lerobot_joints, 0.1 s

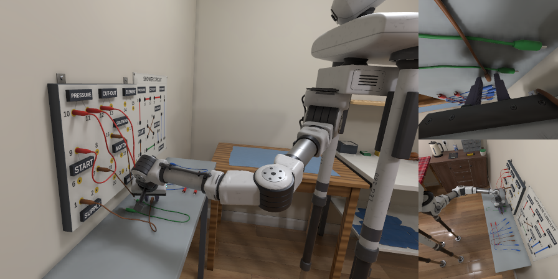R joints -56 68 88 81 -103 -69 66, 815 -8 819, 8 -64 -77, 99 11 1, 26. Torso joints 661. Base. Camera 618 771 1247, 0 -97 -24, -100 -1 6
{"j1.pos": -55.9, "j2.pos": 68.3, "j3.pos": 87.6, "j4.pos": 81.4, "j5.pos": -103.4, "j6.pos": -69.0, "j7.pos": 65.6, "grip.pos": 24, "t1.pos": 661.2, "forward.pos": 0.0, "left.pos": 0.0, "turn_left.pos": 0.0}

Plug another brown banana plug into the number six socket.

{"j1.pos": -55.8, "j2.pos": 67.9, "j3.pos": 87.7, "j4.pos": 81.0, "j5.pos": -103.2, "j6.pos": -68.9, "j7.pos": 65.9, "grip.pos": 24, "t1.pos": 661.2, "forward.pos": -0.2, "left.pos": -0.1, "turn_left.pos": 0.0}
